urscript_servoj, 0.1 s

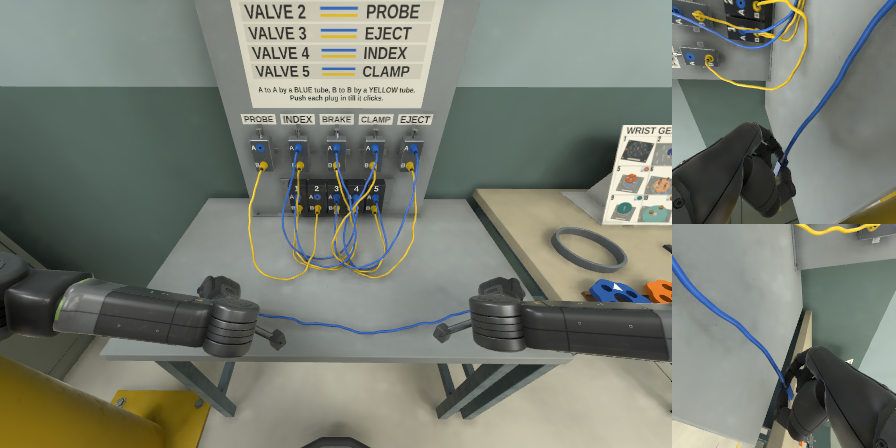R joints 91 63 -119 131 21 -101 67, 380 -385 61, -6 -72 -69, 100 -9 0, 3, tips 18 34 106, 19 59 107, 7 45 62, -10 43 56, -22 42 50. L joints 86 46 -113 131 25 -112 71, 387 285 60, 2 72 -69, -100 2 -1, 3, tips 18 -34 105, 18 -59 107, 6 -46 62, -10 -43 55, -22 -42 50. Torso joints 266. Base. Head 0 38. Camera 102 -1 564, 76 0 -65, 0 -100 0
servoj([1.5929, 1.0942, -2.0800, 2.2888, 0.3725, -1.7691, 1.1658]) # right
rq_move(247) # right
set_thumb([0.018, 0.034, 0.106]) # right
set_index([0.019, 0.059, 0.107]) # right
set_middle([0.007, 0.045, 0.062]) # right
set_ring([-0.010, 0.043, 0.056]) # right
set_little([-0.022, 0.042, 0.050]) # right
servoj([1.4971, 0.7945, -1.9761, 2.2868, 0.4325, -1.9545, 1.2400]) # left
rq_move(247) # left
set_thumb([0.018, -0.034, 0.105]) # left
set_index([0.018, -0.059, 0.107]) # left
set_middle([0.006, -0.046, 0.062]) # left
set_ring([-0.010, -0.043, 0.055]) # left
set_little([-0.022, -0.042, 0.050]) # left
set_torso([0.266])
set_base([0.000, 0.000, 0.0000])
set_head([0.0010, 0.6560])

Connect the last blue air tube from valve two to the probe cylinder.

servoj([1.5925, 1.0912, -2.0787, 2.2825, 0.3757, -1.7657, 1.1641]) # right
rq_move(255) # right
set_thumb([0.019, 0.042, 0.102]) # right
set_index([0.020, 0.051, 0.102]) # right
set_ring([-0.011, 0.043, 0.055]) # right
set_little([-0.022, 0.042, 0.051]) # right
servoj([1.4973, 0.7935, -1.9751, 2.2806, 0.4344, -1.9495, 1.2371]) # left
rq_move(255) # left
set_thumb([0.018, -0.042, 0.101]) # left
set_index([0.020, -0.050, 0.103]) # left
set_middle([0.006, -0.045, 0.061]) # left
set_ring([-0.011, -0.043, 0.055]) # left
set_little([-0.022, -0.042, 0.051]) # left
set_base([0.028, 0.000, 0.0007])
